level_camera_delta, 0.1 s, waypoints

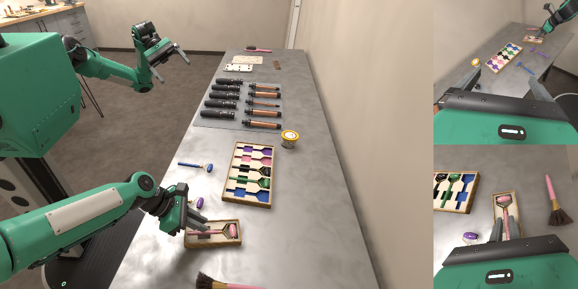R -54 569 363, 69 72 3, 5 -1 -100, 15. L -166 328 853, 59 51 -63, -81 40 -43, 110. Camera 630, -2 63 78, 100 2 0

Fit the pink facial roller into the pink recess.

R501507500500500500500 L500500500500500500500
